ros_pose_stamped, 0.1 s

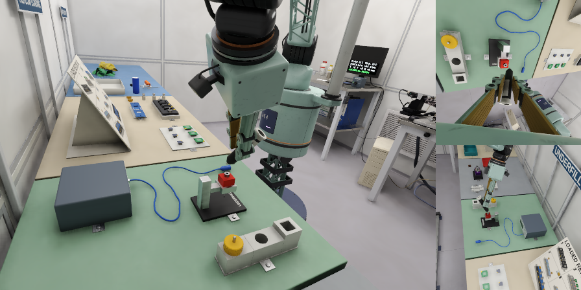R 631 514 177, -33 -38 -86, -2 -91 41, 23. Camera 897 906 394, -43 -80 -42, -90 43 10
pose: {position: {x: 0.6309, y: 0.5142, z: 0.1775}, orientation: {x: 0.964, y: -0.044, z: -0.164, w: 0.204}}
gripper: {position: 0.0234}

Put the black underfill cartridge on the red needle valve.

pose: {position: {x: 0.6473, y: 0.5007, z: 0.1781}, orientation: {x: 0.951, y: -0.056, z: -0.293, w: 0.082}}
gripper: {position: 0.0188}
